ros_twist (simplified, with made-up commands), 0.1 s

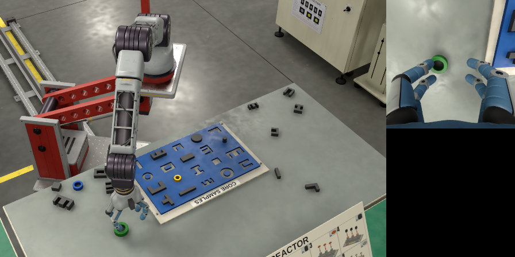R 317 -686 53, 1 1 -100, 79 61 1, 63, tips 18 -39 146, 18 40 146, -18 39 147, -18 -39 147. Base. Camera 644 -1684 1443, -9 72 -69, 99 13 1

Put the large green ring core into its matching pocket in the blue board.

twist: {linear: {x: -0.058, y: -0.051, z: -0.034}, angular: {x: 0.00, y: 0.00, z: 0.00}}
gripper: {position: 0.063}
thumb: {thumb_x: 0.000, thumb_y: 0.000, thumb_z: 0.000}
index: {index_x: 0.000, index_y: 0.000, index_z: 0.000}
middle: {middle_x: 0.000, middle_y: 0.000, middle_z: 0.000}
ring: {ring_x: 0.000, ring_y: 0.000, ring_z: 0.000}
cmd_vel: {linear: {x: 0.000, y: 0.000}, angular: {z: 0.00}}
